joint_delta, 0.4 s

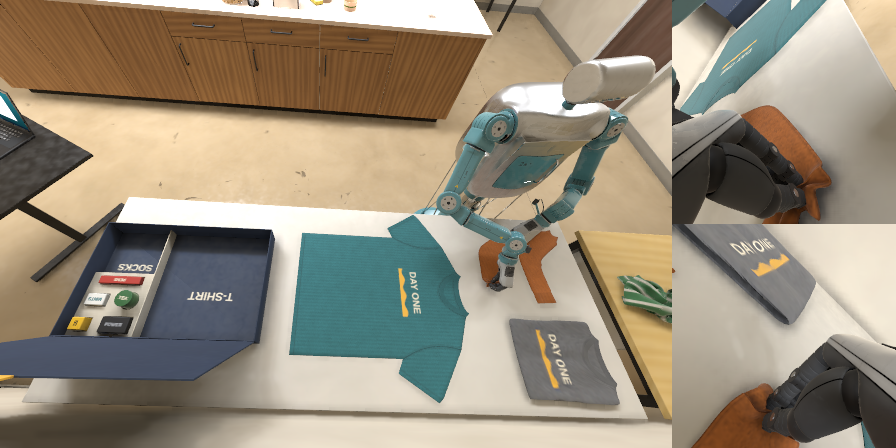R joints 39 26 -54 93 8 -77 64, 524 -156 17, 0 0 -100, 98 -20 0, 0, tips 15 37 125, 21 50 126, 4 50 126. L joints 19 24 -52 116 34 -68 -12, 316 11 17, 0 0 -100, -34 94 0, 0, tips 15 -36 126, 21 -51 126, 5 -50 126. Torso joints 343. Base. Camera 755 -926 1049, -48 11 -87, 11 99 6

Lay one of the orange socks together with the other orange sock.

R524495515544518436486500t504531487i498481491m500491495 L522510519562520438533500t503469486i498520490m500510495 B500500500
